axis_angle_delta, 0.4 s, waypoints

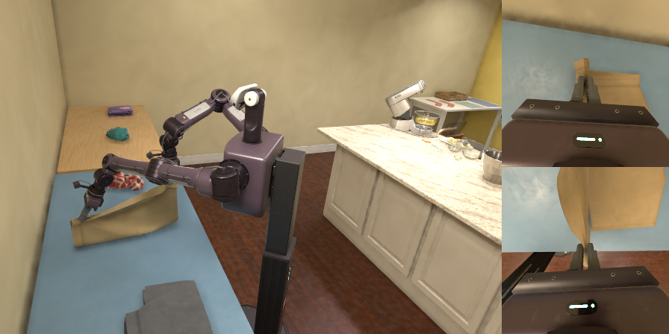R 462 -76 1054, 0 0 -100, 70 -71 0, 8. L 740 197 939, 35 36 -87, 70 -71 -1, 6. Base. Camera -290 1220 1846, 24 -87 -42, -95 -31 8

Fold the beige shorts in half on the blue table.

right position: -0.7 0.7 0.0; rotation: -0.84 0.55 0.05 0.1; gripper: 0.5
left position: -0.7 0.7 0.1; rotation: -0.25 -0.96 -0.14 0.1; gripper: 0.7
base: 0.6 -0.7 0.1
